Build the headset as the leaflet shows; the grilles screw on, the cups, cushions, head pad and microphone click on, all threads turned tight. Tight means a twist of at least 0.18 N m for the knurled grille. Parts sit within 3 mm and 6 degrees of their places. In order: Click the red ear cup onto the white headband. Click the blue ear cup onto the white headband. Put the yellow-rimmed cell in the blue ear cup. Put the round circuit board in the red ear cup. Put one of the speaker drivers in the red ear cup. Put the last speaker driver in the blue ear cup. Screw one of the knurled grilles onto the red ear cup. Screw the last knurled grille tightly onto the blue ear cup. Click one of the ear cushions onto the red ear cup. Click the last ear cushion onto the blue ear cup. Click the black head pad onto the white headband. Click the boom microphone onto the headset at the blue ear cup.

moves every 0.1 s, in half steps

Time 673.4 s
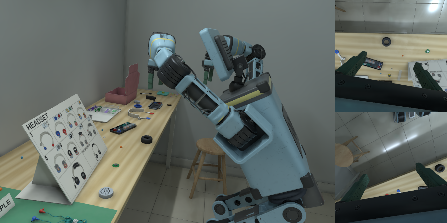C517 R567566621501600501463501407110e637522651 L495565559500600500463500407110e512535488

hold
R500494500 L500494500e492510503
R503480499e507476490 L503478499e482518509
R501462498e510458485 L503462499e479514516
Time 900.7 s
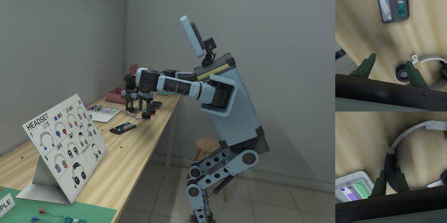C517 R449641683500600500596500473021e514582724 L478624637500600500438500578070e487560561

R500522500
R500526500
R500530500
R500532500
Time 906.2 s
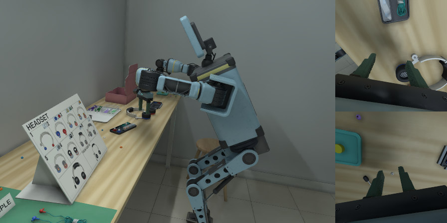C517 R494624805500600500519500402034e562573769 L478624637500600500438500578070e487560561

B501500500
B508498500
B521495500
B535491499
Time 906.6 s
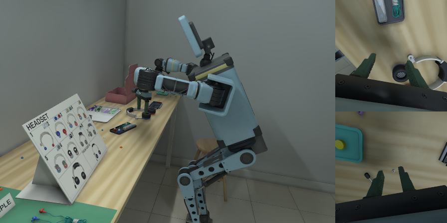C517 R490623807500600500519500402034e558573770 L473624639499600500438499578070e483560562

B547488499
B555486499
R497502501 B557486499
B553487499
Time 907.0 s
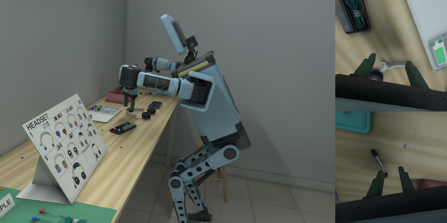C517 R467624817500600500519500402034e538573780 L450624649500600500438500579070e462560572

B546489499
B535491499
B521494499
L504498500500500500500
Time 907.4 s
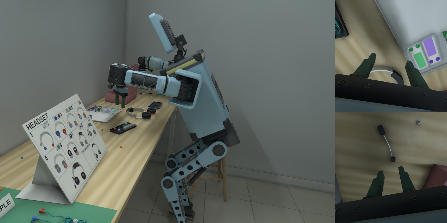C517 R454624823501600500519499402034e523573786 L437625655500600500438500579070e447560579

L505496498
hold
hold
hold
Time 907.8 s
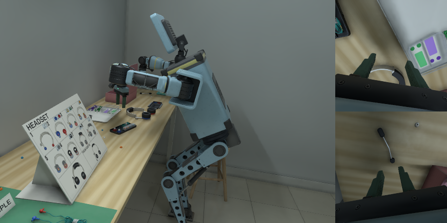C517 R456624823500600500519500402034e523573786 L438624655500600500438500579070e447560579

hold
hold
R512498499
R520500501500502500500
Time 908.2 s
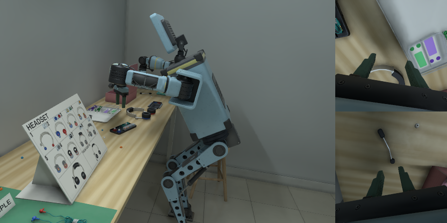C517 R457624823500600500519500402034e524573787 L438624655500600500438500579070e447560579

R515500501
hold
hold
hold
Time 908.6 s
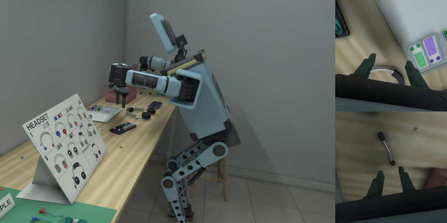C517 R458624823500600500518500402034e526573788 L438624655500600500438500579070e447560579

R496522498
R496544496
R496562496
R496568496
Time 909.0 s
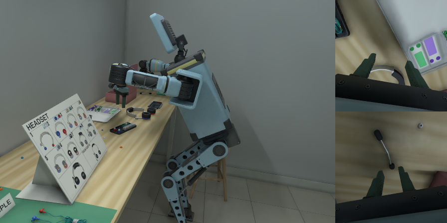C517 R458634822500600500518500402034e526576787 L438624655500600500438500579070e447560579

R499560497
R500548500
R500532500
R498520499
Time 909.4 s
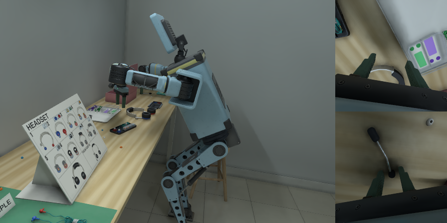C517 R458643822500600500518500402034e525579787 L438624655500600500438500579070e447560579

hold
hold
hold
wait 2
R503500499
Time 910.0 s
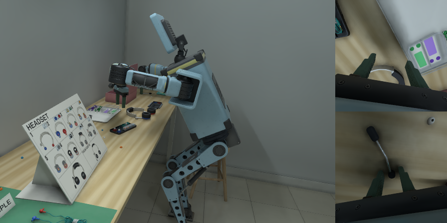C517 R457644822500600500518500402034e525580786 L438624655500600500438500579070e447560579

hold
hold
hold
R500500500500500500466
hold
